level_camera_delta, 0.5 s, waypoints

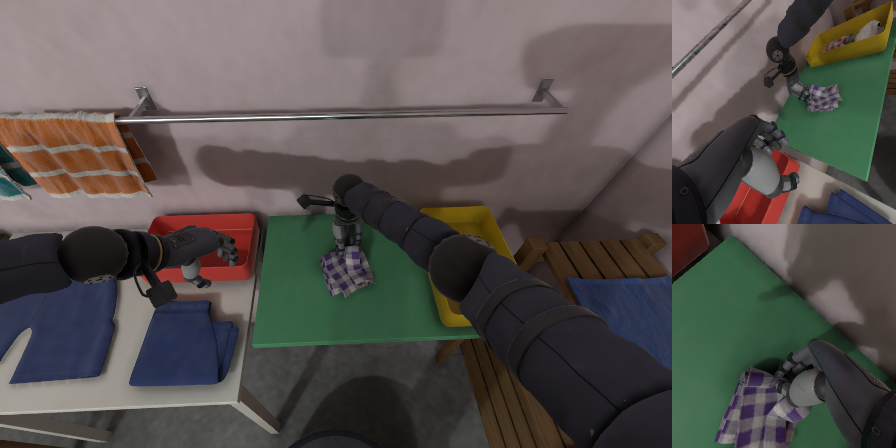R 15 684 475, 3 87 -50, -4 50 86, 0, tips 16 44 122, 22 57 125, 4 55 124, -12 51 122, -28 53 109. L -228 514 311, 5 100 7, -60 9 -80, 43, tips 15 -18 124, 21 -76 125, 4 -76 125, -13 -76 122, -28 -79 109. Base. Head 0 50. Camera 1527, 0 77 64, 100 0 0

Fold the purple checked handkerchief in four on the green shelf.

R500500506511500501500t499496501i499500499m500503501r499507500l499506500 L500500500500500500501t500500500i500500500m500500500r500500500l500500500 B500500500 E501500
